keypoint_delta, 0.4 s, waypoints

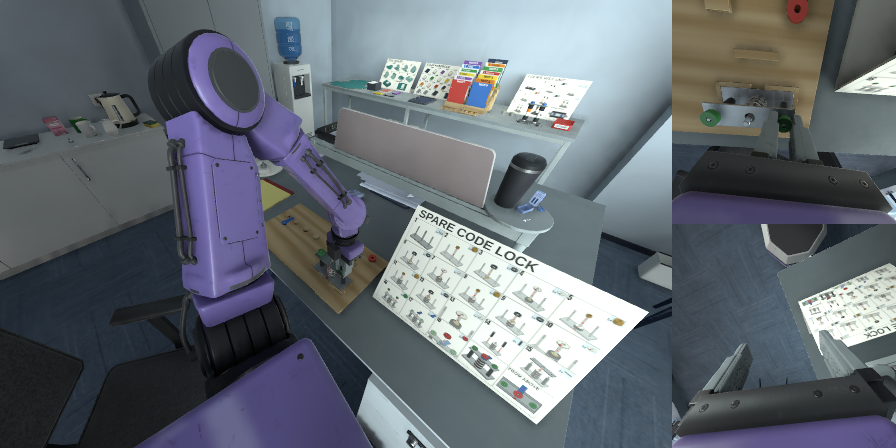R 433 165 9, 0 100 0, -56 0 83, 94. L 22 539 411, 0 100 0, 63 0 -77, 19. Base. Head 56 42. Camera 627, 0 67 74, 100 0 0

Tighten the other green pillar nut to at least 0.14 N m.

R500500500 L500498500506500492494500508 B500500500
